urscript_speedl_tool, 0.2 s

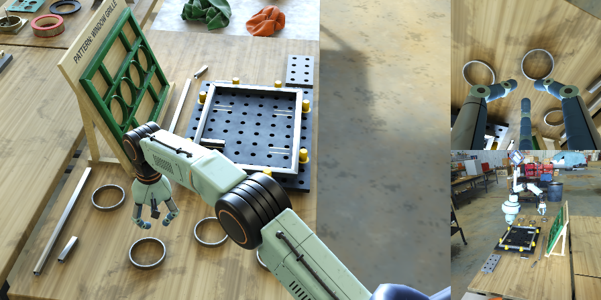R -180 979 843, 0 100 0, -95 0 30, 34, tips 0 -25 146, 21 12 146, -21 12 146. Base. Camera 1098, 0 67 75, 100 1 0

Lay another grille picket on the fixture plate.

speedl(in_tool([0.000, 0.000, 0.000, 0.00, 0.00, 0.00]), a=5)
rq_move(194)
set_thumb([0.000, 0.000, 0.000])
set_index([0.000, 0.000, 0.000])
set_middle([0.000, 0.000, 0.000])
set_base([0.022, 0.007, 0.00])
